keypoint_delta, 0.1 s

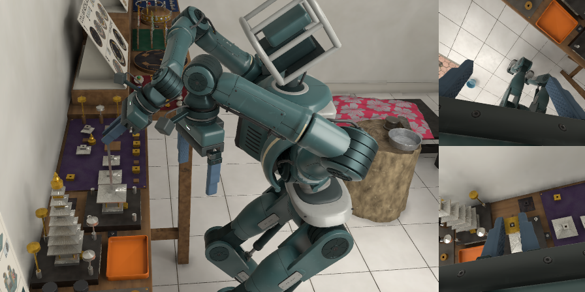R -240 675 1050, -71 70 -9, -13 0 99, 21. L -11 586 796, -2 100 -3, -50 2 87, 110. Base. Camera 923, 3 55 84, 100 -6 0

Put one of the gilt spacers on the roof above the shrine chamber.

R500523500498500520503500479 L500500500 B500500500
